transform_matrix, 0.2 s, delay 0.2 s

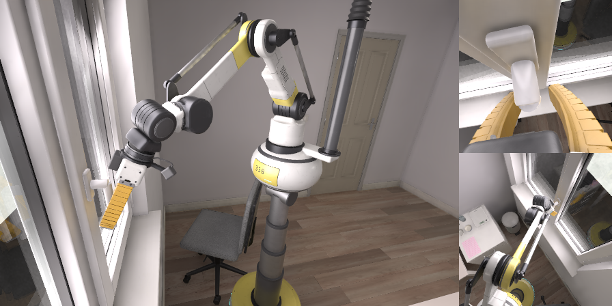R 805 69 1329, 41 -20 -89, -44 -90 0, 46. Camera 895 590 1685, -62 -70 -37, -76 65 4
matrix: 0.798 -0.443 0.408 0.805 -0.395 -0.897 -0.199 0.069 0.454 -0.002 -0.891 1.329; gripper: 0.046

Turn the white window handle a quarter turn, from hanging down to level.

matrix: 0.798 -0.442 0.409 0.805 -0.395 -0.897 -0.199 0.069 0.455 -0.003 -0.891 1.329; gripper: 0.006
